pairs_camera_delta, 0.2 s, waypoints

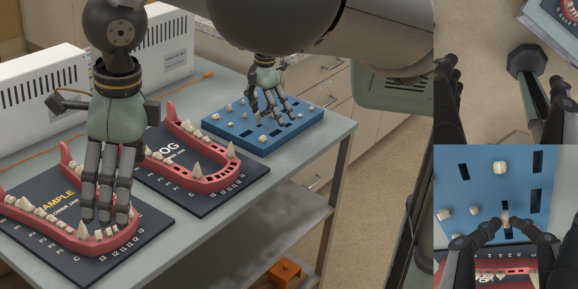R 125 -100 1644, -4 84 54, 73 39 -55, 10, tips 0 -15 145, 23 99 133, 0 12 147, -23 96 135. L -131 52 796, -5 84 54, 18 -52 83, 126, tips 0 76 145, 23 -74 147, 0 -74 147, -23 -74 147. Base. Camera 882, 5 -84 -54

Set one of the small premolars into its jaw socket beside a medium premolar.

R: position x=-16 y=-12 z=-32 rotation rx=+0.1 ry=+5.9 rz=+4.0 grip=-10 thumb thumb_x=+0 thumb_y=+2 thumb_z=-1 index index_x=+0 index_y=+0 index_z=+0 middle middle_x=+0 middle_y=-3 middle_z=-1 ring ring_x=+0 ring_y=+3 ring_z=-2 | L: position x=+0 y=+0 z=+0 rotation rx=+0.0 ry=+0.0 rz=+0.0 | base forward=+0 left=+0 turn_left=+0.0
